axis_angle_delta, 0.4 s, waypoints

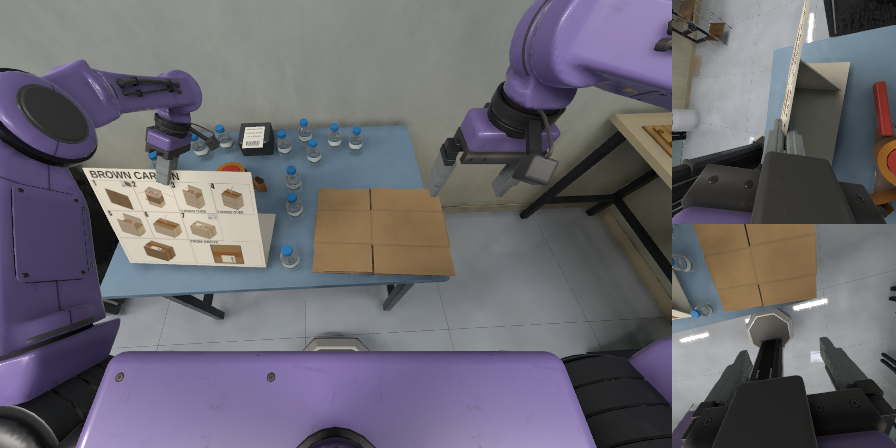R 370 -208 438, 0 0 -100, 0 -100 0, 94. L 533 427 263, -46 42 -78, 85 -3 -52, 7. Base. Head 0 60. Camera 117 0 757, 50 0 -87, 0 -100 0

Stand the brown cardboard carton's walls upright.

right position: -0.1 0.0 -0.1
left position: -0.4 7.7 1.0; rotation: 0.05 0.38 0.93 0.4; gripper: 0.0
